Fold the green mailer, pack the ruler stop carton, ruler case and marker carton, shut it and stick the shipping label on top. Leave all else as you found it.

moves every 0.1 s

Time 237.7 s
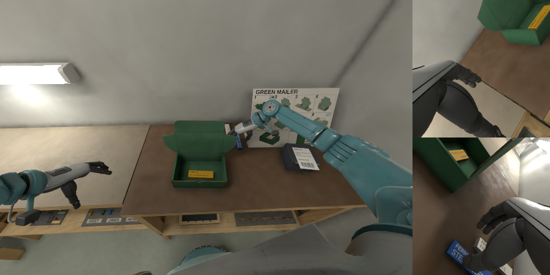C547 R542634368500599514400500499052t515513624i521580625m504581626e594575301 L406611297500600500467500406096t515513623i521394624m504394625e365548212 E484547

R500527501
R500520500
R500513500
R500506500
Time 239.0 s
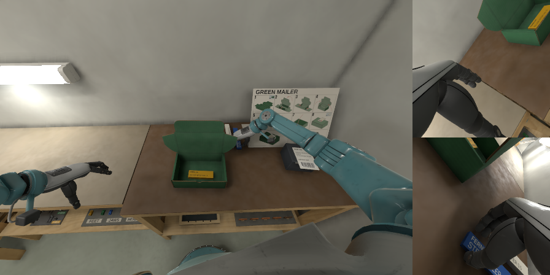C547 R542643368500599514400500499038t516519624i521572625m504572625e590579300 L406611297500600500467500406096t515513623i521394624m504394625e365548212 E484547

Rt500504500i500496500m500496500
Rt499504500i500496500m500496500
Rt499505500i500495500m500496500
Rt500505500m500496500
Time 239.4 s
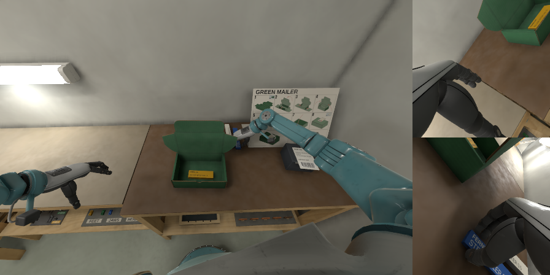C547 R542643368500599514400500499029t515524625i521568625m504567625e590579300 L406611297500600500467500406096t515513623i521394624m504394625e365548212 E484547

Rt500505500i500495500m500496500
Rt500500499i499500500m500496500
Rt500501500i500499500m500501500
Rt501509498i500495498m500499499
Rt501516496i500491497m500497498
Rt502520494i499488496m500494498
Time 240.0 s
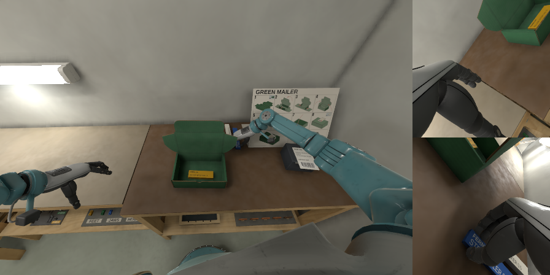C547 R542643368500599514400500499023t515527624i521565625m504565625e590579300 L406611297500600500467500406096t515513623i521394624m504394625e365548212 E484547

hold
hold
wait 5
R500494500
R501488497
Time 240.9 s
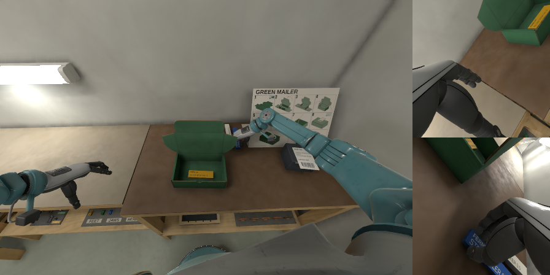C547 R542642368500599514400500499021t515528624i521565625m504564625e590579300 L406611297500600500467500406096t515513623i521394624m504394625e365548212 E484547

R506489481e525493488
R512495463t501510497i500493498m500497499
R513493454i500497500m500498500
R509490462t498490505i501505503m500499502
